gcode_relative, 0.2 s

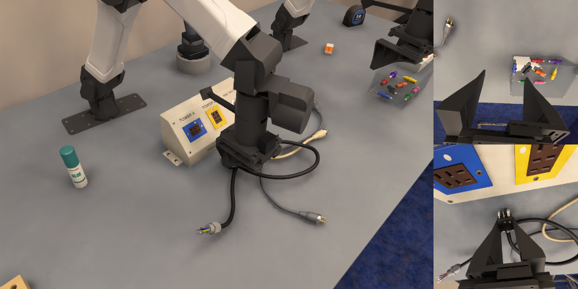R 377 -156 20, 4 -1 -100, -16 99 -2, 25. L 399 296 113, -2 -2 -100, 2 100 -2, 75. Camera 727 -456 513, -57 43 -70, 59 81 2

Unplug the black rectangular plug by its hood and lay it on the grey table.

T1 G91 G1 X-1.4 Y1.1 Z0.1 A-1.6 B3.8 C-0.3 S15.0
